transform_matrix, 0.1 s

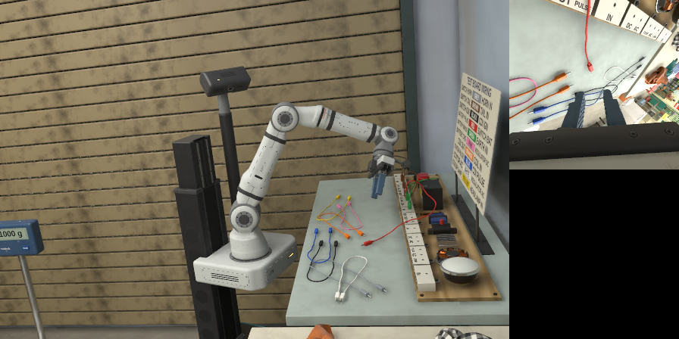R 548 92 958, 4 -72 -69, 66 -50 56, 26. Base. Camera 1146 -1566 1534, -53 81 -25, 85 51 -12
matrix: 0.754 0.656 0.038 0.548 0.474 -0.503 -0.722 0.092 -0.455 0.562 -0.691 0.958; gripper: 0.026
base: 0.000 0.000 0.000

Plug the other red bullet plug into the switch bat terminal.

matrix: 0.575 0.795 -0.193 0.565 0.512 -0.533 -0.673 0.056 -0.638 0.288 -0.714 0.934
